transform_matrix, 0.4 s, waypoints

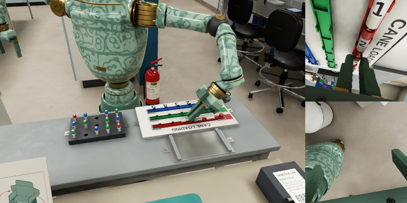R 319 -430 966, 0 0 -100, 0 -100 0, 110. L 371 549 893, 37 -54 -76, 82 57 0, 11. Base. Camera 1077 692 1457, -75 -32 -57, -39 92 0
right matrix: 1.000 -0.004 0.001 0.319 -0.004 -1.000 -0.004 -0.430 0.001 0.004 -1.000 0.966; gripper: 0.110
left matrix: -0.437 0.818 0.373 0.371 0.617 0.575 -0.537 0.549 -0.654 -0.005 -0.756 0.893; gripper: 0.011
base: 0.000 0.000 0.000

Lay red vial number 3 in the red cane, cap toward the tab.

right matrix: 1.000 -0.004 0.002 0.319 -0.004 -1.000 -0.004 -0.431 0.002 0.004 -1.000 0.966
left matrix: -0.438 0.818 0.374 0.373 0.618 0.575 -0.536 0.547 -0.653 -0.004 -0.757 0.887; gripper: 0.000
base: 0.000 0.000 -0.001
